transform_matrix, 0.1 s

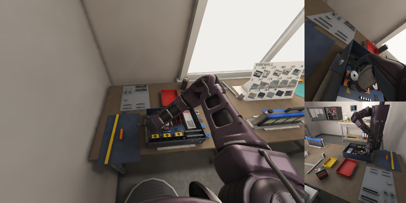R 457 -98 57, 0 0 -100, 92 -38 0, 28, tips 12 18 104, 21 60 106, 5 59 105, -8 34 50, -18 34 45. Base. Head -12 48. Camera 129 -17 656, 65 -14 -74, -21 -98 0
matrix: 0.383 0.924 0.001 0.457 0.924 -0.383 -0.003 -0.098 -0.002 0.002 -1.000 0.057; gripper: 0.028; thumb: 0.012 0.018 0.104; index: 0.021 0.060 0.106; middle: 0.005 0.059 0.105; ring: -0.008 0.034 0.050; little: -0.018 0.034 0.045
base: 0.000 0.000 0.000
head: -0.210 0.837

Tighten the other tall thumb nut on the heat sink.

matrix: -0.056 0.998 -0.002 0.456 0.998 0.056 -0.002 -0.098 -0.002 -0.002 -1.000 0.057; gripper: 0.029; thumb: 0.013 0.019 0.104; index: 0.021 0.060 0.105; middle: 0.005 0.060 0.105; ring: -0.008 0.033 0.053; little: -0.018 0.033 0.049
